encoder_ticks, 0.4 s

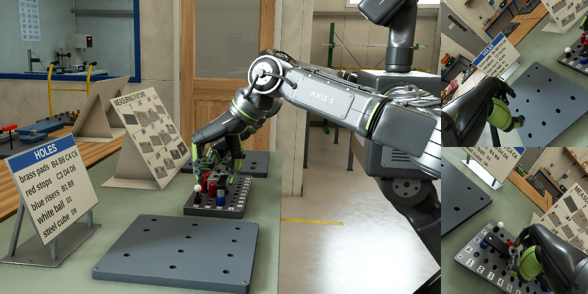R joints 105 8 -106 106 62 -77 101, 451 62 68, 1 0 -100, 100 7 1, 10, tips 17 29 107, 18 63 108, 6 45 62, -10 43 56, -22 42 51. L joints 83 89 -66 117 85 -70 20, 423 385 156, 0 0 -100, -99 17 0, 28, tips 15 -17 124, 15 -77 125, 6 -43 75, -10 -40 66, -22 -39 60. Torso joints 408. Base. Camera 296 1172 399, 14 -96 -22, -99 -15 2
3242,2141,845,3259,2755,1174,3196,10,17,29,107,18,63,108,6,45,62,-10,43,56,-22,42,51,2995,3060,1295,3382,3019,1249,2274,28,15,-17,124,15,-77,125,6,-43,75,-10,-40,66,-22,-39,60,408,0,0,2048

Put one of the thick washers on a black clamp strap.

3229,2138,836,3258,2740,1178,3204,0,17,35,104,20,55,104,6,45,62,-11,44,56,-21,41,52,2995,3060,1295,3382,3020,1249,2274,28,15,-17,124,16,-78,125,6,-43,75,-10,-40,66,-21,-39,60,408,0,0,2048
